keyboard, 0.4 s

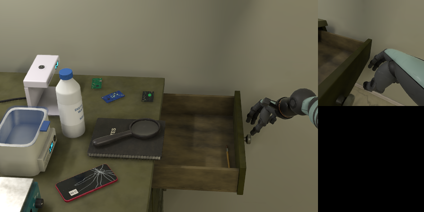R 287 1000 1260, -47 88 1, 3 0 100, 42, tips 15 18 125, 23 75 125, 5 76 125, -11 40 66, -27 38 59. Camera 1774, -1 59 81, 100 1 0

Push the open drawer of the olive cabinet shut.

> a6
